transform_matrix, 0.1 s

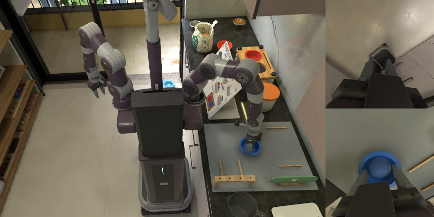R -146 -483 46, -6 -10 -99, -87 50 0, 71. L 241 366 110, 0 0 -100, 64 -77 0, 36. Base. Camera -868 -25 1260, 64 0 -77, -4 -100 -4
right matrix: -0.495 -0.867 -0.062 -0.146 -0.861 0.499 -0.099 -0.483 0.117 0.004 -0.993 0.046; gripper: 0.071
left matrix: 0.770 0.639 0.005 0.241 0.639 -0.770 -0.001 0.366 0.003 0.003 -1.000 0.110; gripper: 0.036
base: 0.000 0.000 0.000

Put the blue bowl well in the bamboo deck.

right matrix: -0.495 -0.867 -0.059 -0.144 -0.861 0.499 -0.098 -0.483 0.115 0.002 -0.993 0.062; gripper: 0.078
left matrix: 0.770 0.639 0.004 0.241 0.639 -0.770 0.000 0.366 0.004 0.003 -1.000 0.110
